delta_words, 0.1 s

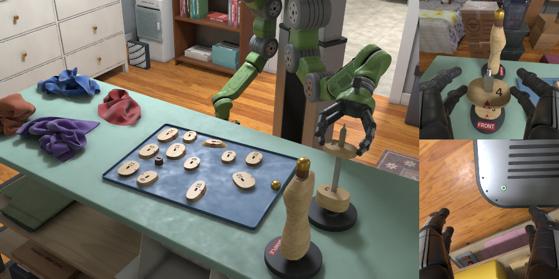R 44 1191 1833, 0 100 0, 50 0 -87, 126, tips 18 -74 147, 18 74 147, -18 74 147, -18 -74 147. L 310 612 984, -43 50 -75, -87 0 50, 90, tips 18 53 147, 18 -53 146, -18 -46 148, -18 46 147. Base. Camera 1627, -1 52 85, 100 1 0

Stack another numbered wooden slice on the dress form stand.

R right 0t500500500r500500500 L down 51 open 1t500500499i500500500m500510500r500490500 B500500500
